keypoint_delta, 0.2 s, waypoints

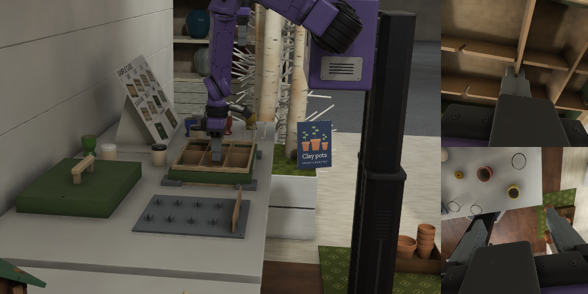R 84 213 2124, 0 100 0, 10 0 100, 94. L -4 500 1622, -1 100 0, 12 0 99, 3. Base. Camera 533, 0 28 96, 100 -2 0

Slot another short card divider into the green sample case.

R500500500 L500502500500499496501499505 B500500500
